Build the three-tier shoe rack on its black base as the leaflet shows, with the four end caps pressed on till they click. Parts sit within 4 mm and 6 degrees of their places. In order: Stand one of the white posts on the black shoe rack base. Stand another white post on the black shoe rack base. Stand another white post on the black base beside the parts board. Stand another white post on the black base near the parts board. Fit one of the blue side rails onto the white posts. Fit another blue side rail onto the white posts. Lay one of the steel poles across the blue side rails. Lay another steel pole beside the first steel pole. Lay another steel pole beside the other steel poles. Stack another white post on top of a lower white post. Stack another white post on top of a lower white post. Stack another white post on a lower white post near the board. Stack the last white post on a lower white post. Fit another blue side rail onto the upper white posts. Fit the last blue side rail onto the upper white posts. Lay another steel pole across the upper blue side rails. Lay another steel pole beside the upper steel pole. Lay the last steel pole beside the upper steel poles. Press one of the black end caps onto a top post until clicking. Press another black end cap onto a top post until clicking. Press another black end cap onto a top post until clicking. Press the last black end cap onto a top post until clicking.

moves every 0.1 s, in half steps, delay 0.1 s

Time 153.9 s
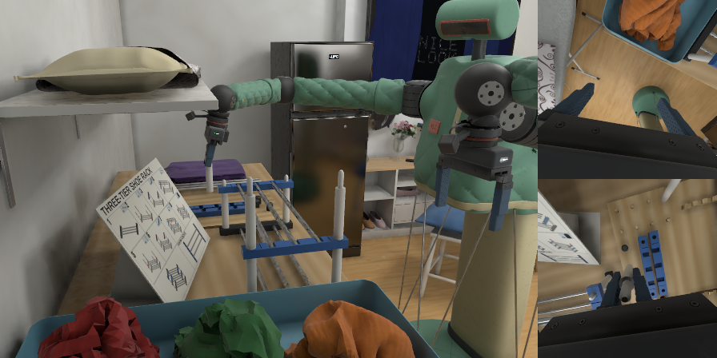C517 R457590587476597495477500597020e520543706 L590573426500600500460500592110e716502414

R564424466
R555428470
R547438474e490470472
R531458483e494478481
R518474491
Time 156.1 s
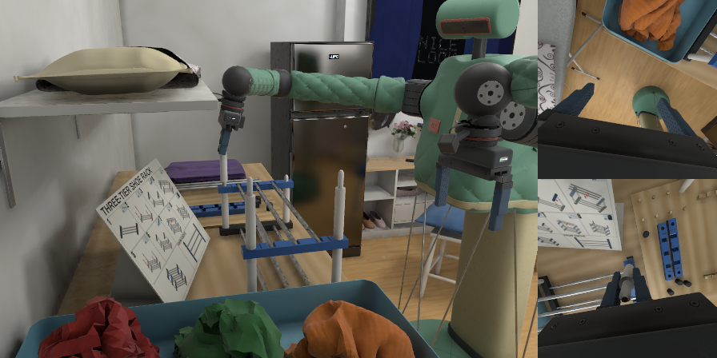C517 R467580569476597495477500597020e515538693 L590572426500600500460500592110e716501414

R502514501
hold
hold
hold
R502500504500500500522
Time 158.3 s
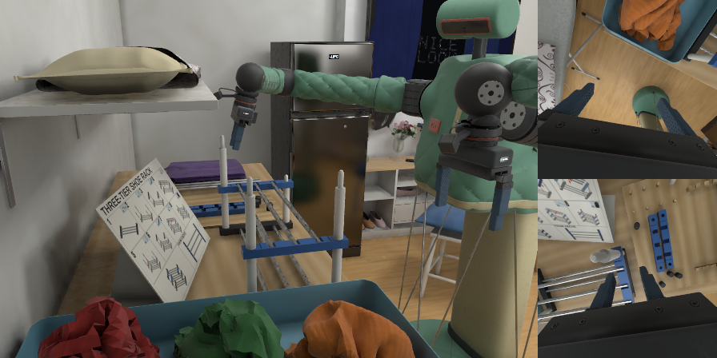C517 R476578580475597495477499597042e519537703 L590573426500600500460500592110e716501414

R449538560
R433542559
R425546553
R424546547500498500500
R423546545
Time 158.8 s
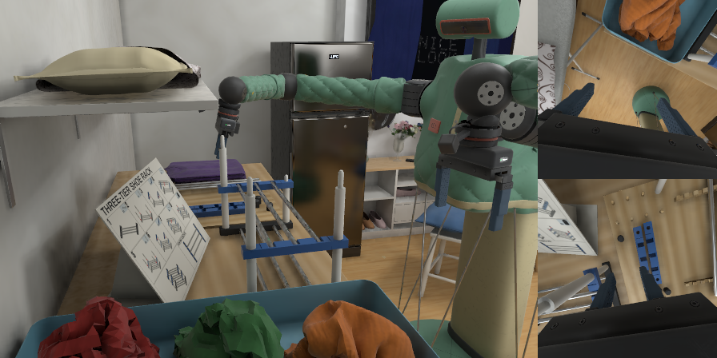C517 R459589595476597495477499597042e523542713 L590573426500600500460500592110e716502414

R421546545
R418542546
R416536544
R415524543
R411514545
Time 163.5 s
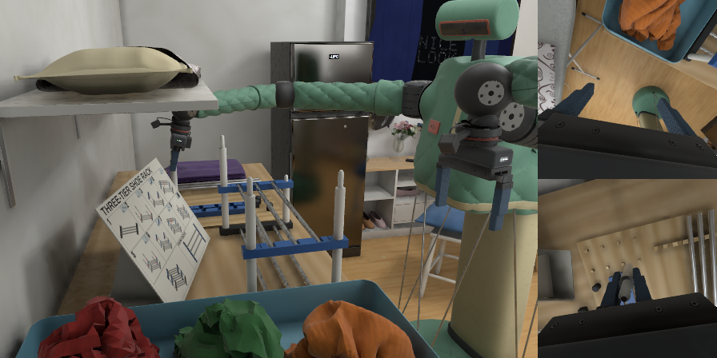C517 R422604613476597495478499597020e520550708 L590573426500600500460500592110e716502414

R603482484
R605480482
R603476481e511486520
R601470480e509486516
R601466480e507492512
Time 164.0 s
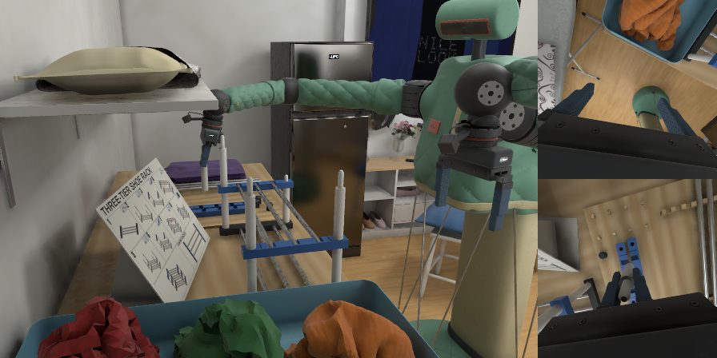C517 R452597606476597495478499597020e527546720 L590572426500600500460500592110e716502414

R602466478e507492512
R601464480
R598464480
R600464479
R597462479
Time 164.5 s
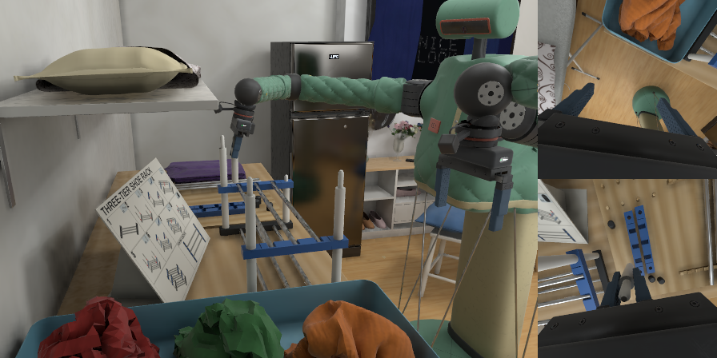C517 R478588600476597495477499597020e529543724 L590573426500600500460500592110e716502414

R600462479
R600462479e493480488
R600462479e491478484
R600460479e489480480
R597464479e487482477
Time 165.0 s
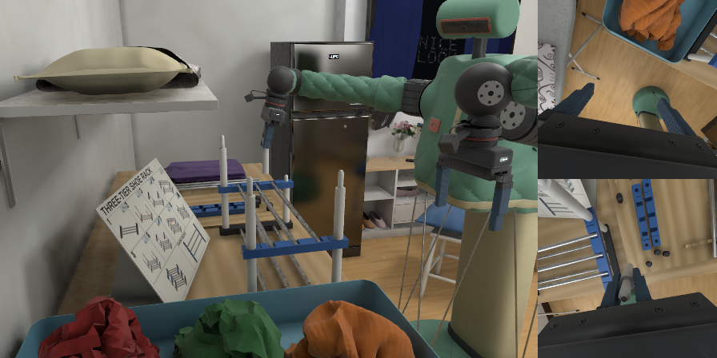C517 R502579594476597495478500597020e529538723 L590573426500600500460500592110e715501413

R585468483e488478475
R571472485
R547480491
R529486496
R514494500
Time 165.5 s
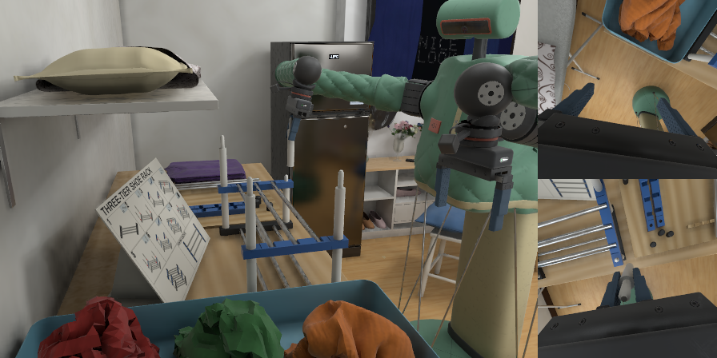C517 R520573590476597495477499597020e527533718 L590573426500600500460500592110e715502413

R506496502
hold
hold
hold
R497498493
R491498484
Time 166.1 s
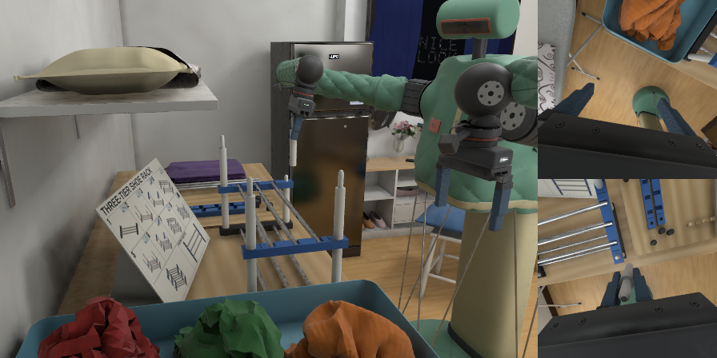C517 R521572590477597495477500597020e526533718 L590573426500600500460500592110e715502413

R483502471
R479506464497498501500
R481514468
R489520478
R494520491
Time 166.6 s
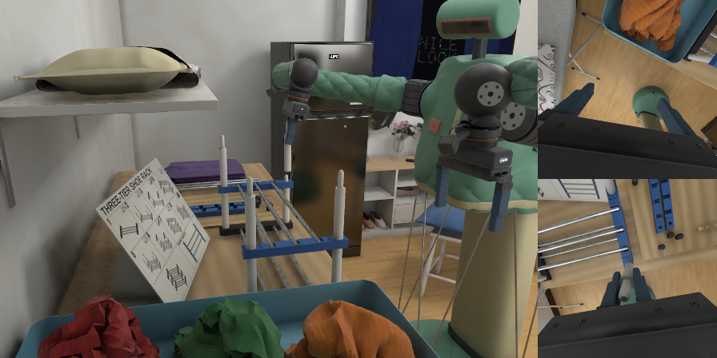C517 R517575581477597494477500597020e522534710 L590573426500600500460500592110e715502413

R500520500
R502520504
R502520504
R502518501
R502514501
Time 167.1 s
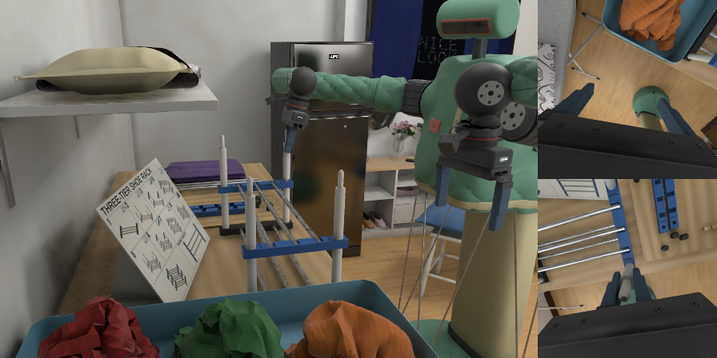C517 R516582580477597494477501597020e521538709 L590573426500600500460500592110e715502414

R501506503
R501500503
hold
hold
R501500503500500500522
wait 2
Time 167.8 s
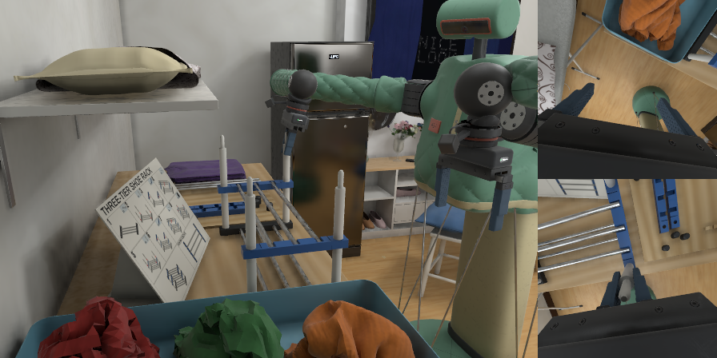C517 R516583580477597494477500597020e521538709 L590573426500600500460500592110e715502413

hold
hold
hold
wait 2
R502486501
R503476502
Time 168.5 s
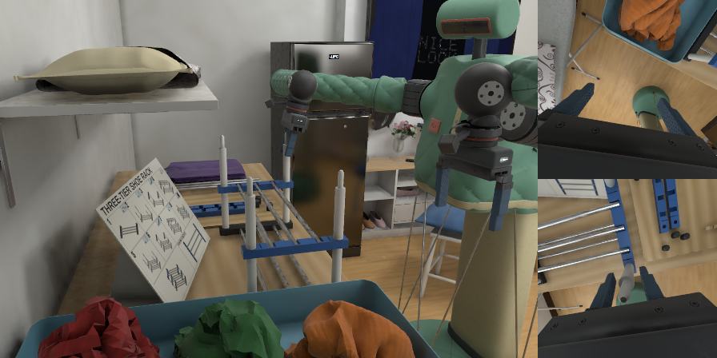C517 R516583580477597494477500597042e521538709 L590573426500600500460500592110e715502414

R513470506
R525472513e502484504
R539480522498506499500e506486509
R546490532497512498500
R540504544496520495500
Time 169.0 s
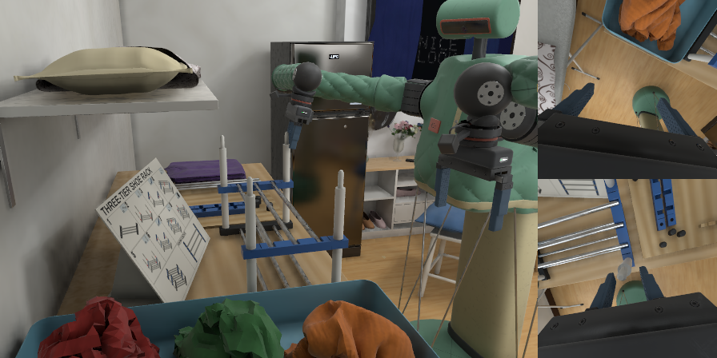C517 R522577583477597494480501598042e523534712 L590573426500600500460500592110e715501414

R527514552495526494500
R503524556495532494500
R484530555496534492500
R472534548496534492500
R463534543496534492503
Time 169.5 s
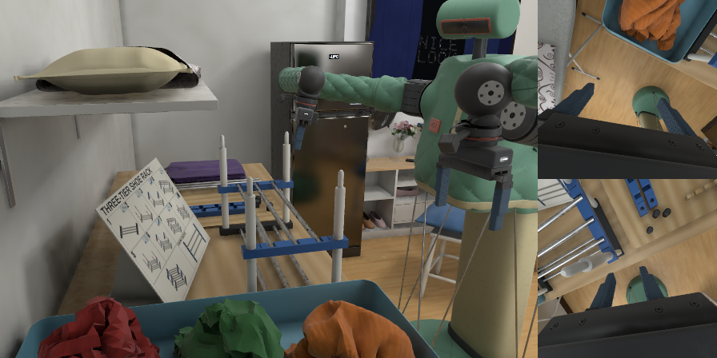C517 R524583596481598495507506600042e530540726 L590573426500600500460500592110e715502413

R457534541495536494500e520522531
R455534537495536494500e518516527
R453532533495536494500
R451532529497536493500
R448534527497536493500
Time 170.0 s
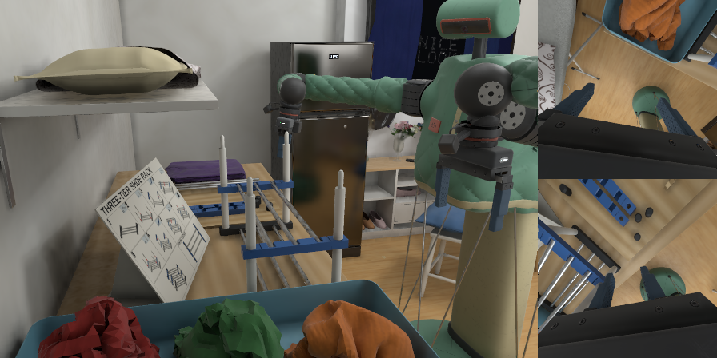C517 R513592605486599496537509593045e535544732 L590573426500600500460500592110e715502413

R448536523497534493500
R448534520496534495500
R448536515498536496500
R446538512499538494500
R448536505499536494500
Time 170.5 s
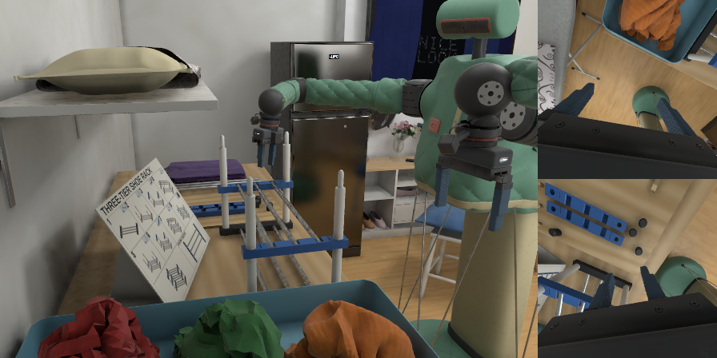C517 R497603611491600498568507573045e536550733 L590573426500600500460500592110e715502413

R446538502499536494500
R447536500498534496500e480512469
R448538498499536497500
R449538497501536496500
R450536495501534496500
